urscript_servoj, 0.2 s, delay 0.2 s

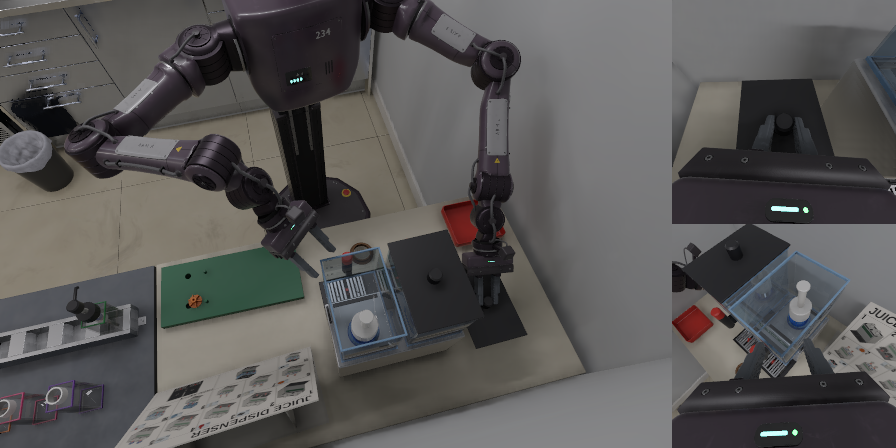R joints 82 61 -69 114 -63 -10 -77, 568 -153 363, 55 39 -74, 59 -81 1, 55. L joints 77 39 -108 67 -11 -9 -82, 745 215 143, 74 -24 -63, -31 -95 0, 27. Torso joints 801. Base. Camera 856 -222 1068, -44 16 -88, 39 92 -2
servoj([1.4273, 1.0630, -1.2073, 1.9838, -1.0977, -0.1705, -1.3497]) # right
rq_move(128) # right
servoj([1.3377, 0.6819, -1.8796, 1.1679, -0.1981, -0.1558, -1.4388]) # left
rq_move(193) # left
set_torso([0.801])
set_base([0.000, 0.000, 0.0000])

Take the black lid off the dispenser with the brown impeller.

servoj([1.5737, 0.7608, -1.2396, 1.4967, -1.2395, -0.0315, -1.5792]) # right
servoj([1.1509, 0.5132, -1.8904, 0.8601, -0.0432, -0.0596, -1.4705]) # left
rq_move(223) # left
set_base([0.000, 0.000, 0.0002])
